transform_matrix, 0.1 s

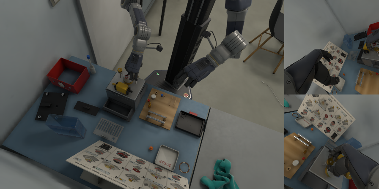R 472 16 223, -1 0 -100, 94 35 -1, 17, tips 12 31 124, 24 63 125, 5 62 125, -10 42 56, -22 42 51. L 457 270 414, 25 -9 -97, -91 33 -26, 64, tips 15 -7 125, 24 -86 126, 7 -86 126, -10 -41 66, -21 -39 59. Base. Camera 898 404 1068, -38 -30 -88, -67 74 4
right matrix: -0.355 0.935 -0.006 0.472 0.935 0.355 0.000 0.016 0.002 -0.006 -1.000 0.223; gripper: 0.017; thumb: 0.012 0.031 0.124; index: 0.024 0.063 0.125; middle: 0.005 0.062 0.125; ring: -0.010 0.042 0.056; little: -0.022 0.042 0.051
left matrix: -0.341 -0.907 0.247 0.457 -0.940 0.330 -0.087 0.270 -0.003 -0.261 -0.965 0.414; gripper: 0.064; thumb: 0.015 -0.007 0.125; index: 0.024 -0.086 0.126; middle: 0.007 -0.086 0.126; ring: -0.010 -0.041 0.066; little: -0.021 -0.039 0.059
base: 0.000 0.000 0.000

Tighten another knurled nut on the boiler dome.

right matrix: -0.297 0.955 -0.007 0.472 0.955 0.297 0.000 0.017 0.002 -0.007 -1.000 0.223; gripper: 0.002; thumb: 0.021 0.058 0.113; index: 0.021 0.050 0.121; middle: 0.005 0.050 0.119; ring: -0.011 0.042 0.056
left matrix: -0.341 -0.907 0.247 0.457 -0.940 0.330 -0.088 0.270 -0.002 -0.262 -0.965 0.414; middle: 0.007 -0.087 0.126; ring: -0.010 -0.040 0.065
